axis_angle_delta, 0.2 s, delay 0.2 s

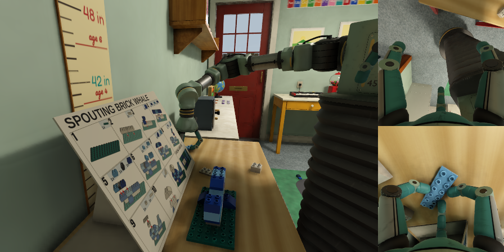R 459 -492 4, 0 0 -100, -18 98 0, 31, tips 0 -31 133, 16 12 131, -16 12 131. L 345 114 325, 0 0 -100, 10 -100 0, 142, tips 0 82 147, 71 -41 147, -71 -41 147. Base. Camera 806 230 334, -43 -86 -27, -90 44 0

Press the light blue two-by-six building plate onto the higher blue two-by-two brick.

right position: -1.2 4.3 5.7; rotation: -0.01 -0.01 -1.00 4.3; gripper: 1.6; thumb: 0.0 0.6 -0.3; index: -0.1 -0.4 -0.2; middle: 0.1 -0.5 -0.1
left position: 0.0 0.0 0.0; rotation: -0.97 0.25 -0.02 0.1
base: 0.0 0.0 0.0
